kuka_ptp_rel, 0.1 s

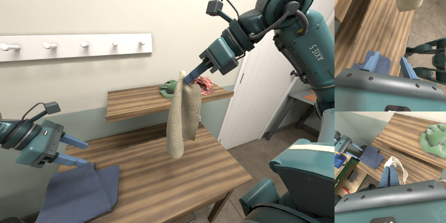R joints 91 79 -42 127 -74 86 23, 373 -258 1300, 58 37 -73, 53 -85 -2, 3. L joints 78 44 -70 107 104 -74 -33, 437 69 1106, -3 -57 -82, -100 5 0, 58. Torso joints 473. Base. Head -29 34. Camera 107 -43 1420, 72 -40 -56, -48 -88 0

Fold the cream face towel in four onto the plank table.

R: PTP_REL {A1 -0.50, A2 3.18, A3 0.24, A4 1.18, A5 0.11, A6 0.11, A7 0.79}
R: GRIP(1.5)
